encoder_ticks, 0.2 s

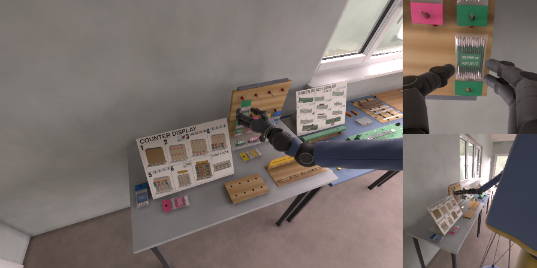R joints 75 66 -115 120 36 -35 -21, 835 -294 1036, 95 25 -17, -25 97 2, 51, tips 0 -38 176, 15 35 178, -15 36 178. Torso joints 777. Base. Camera 137 -15 1595, 71 -5 -70, -8 -100 0
2902,2795,745,3411,2458,1651,1810,51,0,-38,176,15,35,178,-15,36,178,777,0,0,2048

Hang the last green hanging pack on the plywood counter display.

2877,2774,731,3388,2558,1678,1757,36,0,-30,174,15,29,177,-15,31,177,777,0,0,2048
